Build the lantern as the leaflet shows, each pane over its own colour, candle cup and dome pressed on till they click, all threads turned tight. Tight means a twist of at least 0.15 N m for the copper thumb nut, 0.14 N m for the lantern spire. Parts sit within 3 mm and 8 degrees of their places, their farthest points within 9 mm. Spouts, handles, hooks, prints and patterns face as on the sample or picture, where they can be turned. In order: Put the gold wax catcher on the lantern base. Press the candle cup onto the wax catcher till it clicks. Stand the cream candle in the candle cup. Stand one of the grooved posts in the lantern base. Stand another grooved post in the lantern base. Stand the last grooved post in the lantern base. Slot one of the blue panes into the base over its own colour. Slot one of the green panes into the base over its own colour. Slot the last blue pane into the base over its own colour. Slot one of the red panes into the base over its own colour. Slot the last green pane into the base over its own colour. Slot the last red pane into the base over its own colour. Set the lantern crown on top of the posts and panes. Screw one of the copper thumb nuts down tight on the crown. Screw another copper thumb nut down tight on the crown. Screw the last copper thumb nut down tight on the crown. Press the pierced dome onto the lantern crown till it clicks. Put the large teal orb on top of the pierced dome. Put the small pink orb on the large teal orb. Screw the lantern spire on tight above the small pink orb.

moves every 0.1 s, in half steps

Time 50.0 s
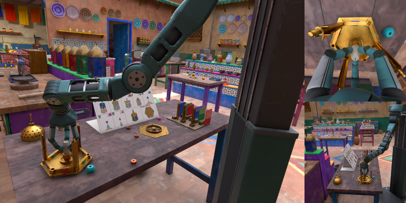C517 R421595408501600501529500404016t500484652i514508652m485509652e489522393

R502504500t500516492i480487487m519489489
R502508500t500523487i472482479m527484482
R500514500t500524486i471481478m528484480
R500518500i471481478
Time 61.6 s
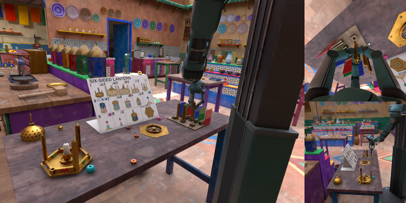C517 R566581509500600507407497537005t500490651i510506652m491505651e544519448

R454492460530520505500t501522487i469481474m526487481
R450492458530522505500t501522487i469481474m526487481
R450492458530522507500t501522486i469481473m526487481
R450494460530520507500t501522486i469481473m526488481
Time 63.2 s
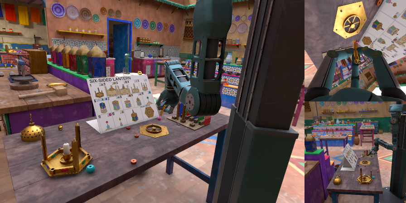C517 R519573474483574565459434564005t500490651i510506652m491505651e541537387

R442492455491514532500t501521486i469480472m526489482
R442492457486512535500t501521487i469480472m526489482
R442492457484510535500t501521487i469480472m525489482
R442490457483510533500t502521487i469480472m525489482
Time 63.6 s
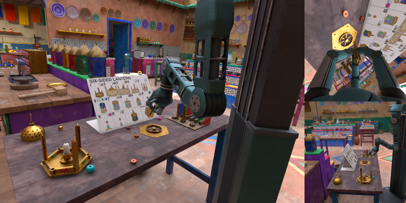C517 R505571463470574560485434573005t500490651i510506652m491505651e543537383

R442490457483510533500t502521487i469480472m525490483
R444490456483510533500t502521487i469480472m525490483
R442490457481510529500t502521487i469480472m525490483
R442492457477512523500t502521487i469480472m525490483
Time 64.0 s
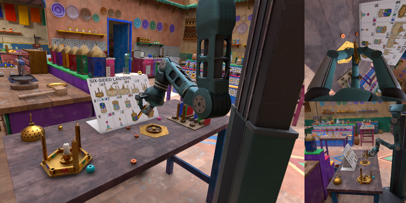C517 R492569453459574554505443582005t500490651i510506652m491505651e546536381

R442490459473514517500t502521487i469480472m525490483
R442490459468516511500t502521487i469480471m525490483
R440490459466516508500t502521487i469480471m525490483
R440490459466514506500t502521487i469479471m525490483
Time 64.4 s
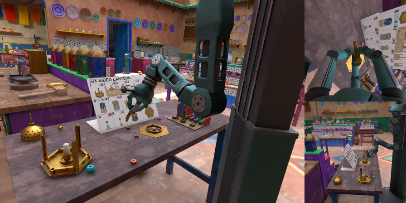C517 R479567444459582541519464591005t500490651i510506652m491505651e545537387

R442490459466514506500t502521487i469479471m525490483
R442490457466516508500t502521487i469479471m525491483
R440490457466518506500t502521487i468479471m525491484
R438490455468520503500t502521487i468479471m525491484
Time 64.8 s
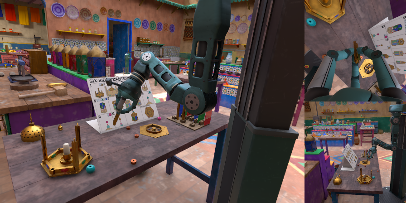C517 R467566434460588525532488594005t500490651i510506652m491505651e540537393

R434488453472522497500t502521487i468479471m525491484
R430488449474526493500t502521487i468479471m525491484
R428488447476528491500t502521487i468479471m525491484
R428488447476528491500t502521487i468479471m525491484
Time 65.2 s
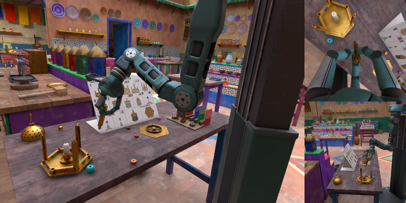C517 R452563423469594515549502587005t500490651i510506652m491505651e532537399

R430488449476526491500t502521487i468479470m524491484
R428488447476528491500t502521487i468479470m524491484
R423488443480530491500t502521487i468479470m524491484
R421486442486532491500t502521487i468479470m524492484
